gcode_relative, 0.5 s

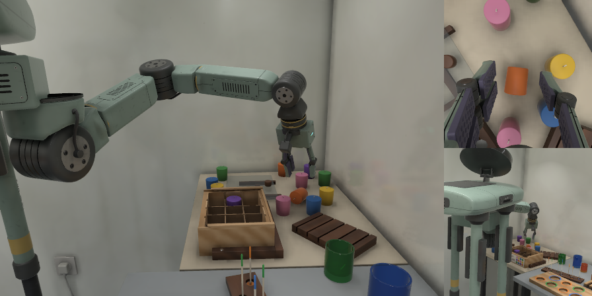R 816 8 97, 31 19 -93, 55 -83 2, 51. Base. Camera 301 -653 386, 37 89 -26, 92 -40 -4

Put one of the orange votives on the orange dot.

G91 G1 X-6.2 Y-2.1 Z-4.7 A1.4 B-0.8 C-4.2 S51.1
